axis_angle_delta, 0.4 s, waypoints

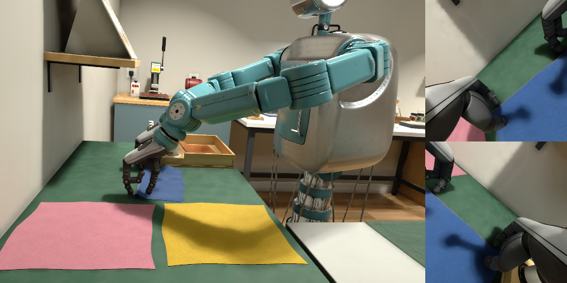R 619 30 816, -3 4 -100, 99 -12 -4, 14, tips 15 27 125, 15 70 126, 6 44 74. L 646 222 816, -4 -3 -100, -99 12 4, 16, tips 15 -26 124, 15 -71 126, 6 -43 74. Base. Camera 675 1000 1131, -25 -94 -22, -97 23 9

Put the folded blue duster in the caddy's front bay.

right position: -0.8 0.1 -0.3; rotation: -0.16 0.75 0.64 0.6; gripper: 0.1; thumb: 0.0 0.8 0.0; index: 0.1 -1.2 0.0; middle: 0.0 0.0 0.0
left position: -0.8 0.2 -0.3; rotation: -0.12 0.74 0.66 0.1; gripper: 0.5; thumb: 0.0 -0.6 0.0; index: 0.1 1.2 -0.1; middle: 0.0 0.0 0.0
base: 0.0 0.0 0.0
